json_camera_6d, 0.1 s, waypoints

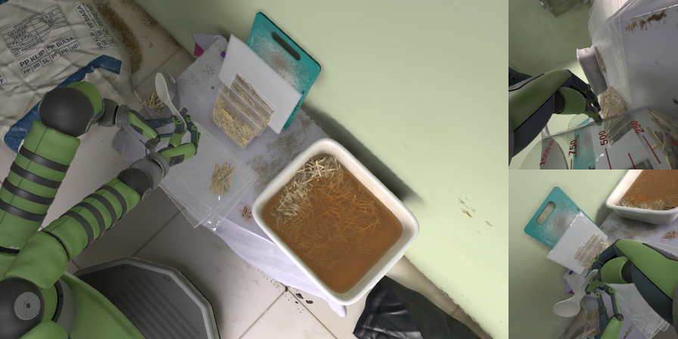R -197 -126 1307, -14 -74 66, 92 15 37, 3, tips 14 33 146, 23 50 144, 6 52 144. L -200 -154 1434, 87 -39 31, -47 -86 21, 8, tips 15 -31 146, 23 -54 143, 6 -54 143. Camera 1447, 1 -23 -97
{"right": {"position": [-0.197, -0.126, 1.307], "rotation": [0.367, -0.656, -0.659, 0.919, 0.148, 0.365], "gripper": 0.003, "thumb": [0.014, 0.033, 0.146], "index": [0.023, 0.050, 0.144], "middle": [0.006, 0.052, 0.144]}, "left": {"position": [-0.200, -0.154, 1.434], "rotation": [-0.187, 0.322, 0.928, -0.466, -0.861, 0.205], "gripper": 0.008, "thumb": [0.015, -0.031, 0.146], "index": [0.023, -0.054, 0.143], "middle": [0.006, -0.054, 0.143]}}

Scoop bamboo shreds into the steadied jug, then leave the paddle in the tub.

{"right": {"position": [-0.198, -0.128, 1.304], "rotation": [0.089, -0.618, -0.781, 0.989, -0.035, 0.140], "gripper": 0.000, "thumb": [0.015, 0.047, 0.145], "index": [0.021, 0.042, 0.140], "middle": [0.006, 0.046, 0.141]}, "left": {"position": [-0.200, -0.153, 1.434], "rotation": [-0.188, 0.322, 0.928, -0.466, -0.861, 0.204], "gripper": 0.000, "thumb": [0.015, -0.036, 0.146], "index": [0.022, -0.048, 0.141], "middle": [0.006, -0.053, 0.142]}}
